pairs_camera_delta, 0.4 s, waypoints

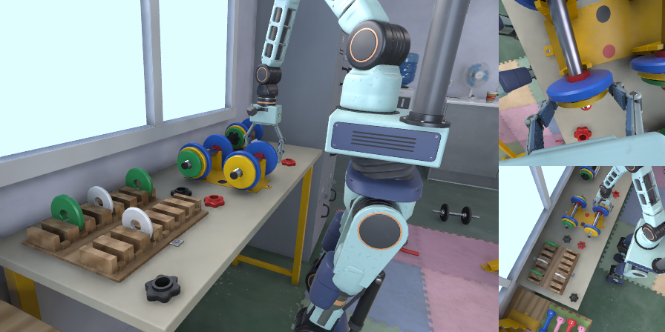R 49 -35 1111, -5 95 30, -92 -16 36, 104. Base. Camera 377, 5 -95 -31

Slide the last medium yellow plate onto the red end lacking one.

position x=-2 y=+1 z=-3 rotation rx=+0.5 ry=+0.0 rz=+0.2 grip=+14 | base forward=+0 left=+0 turn_left=+0.0
